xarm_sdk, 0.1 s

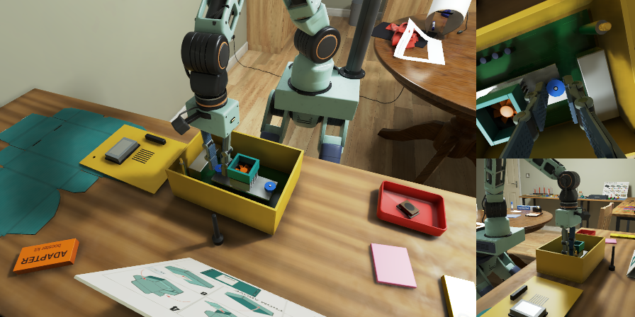R 488 -155 63, 1 0 -100, -21 -98 0, 25. Base. Camera 905 56 545, -66 -25 -71, -32 95 -4
arm.set_servo_cartesian([487.7, -155.0, 63.3, 180.0, -0.4, -12.0])
arm.set_gripper_position(156)
base.move(0.0, 0.0, 0.0)

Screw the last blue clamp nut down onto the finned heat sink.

arm.set_servo_cartesian([488.7, -155.2, 63.3, 180.0, -0.4, -14.0])
arm.set_gripper_position(0)
base.move(-0.1, 0.0, 0.0)
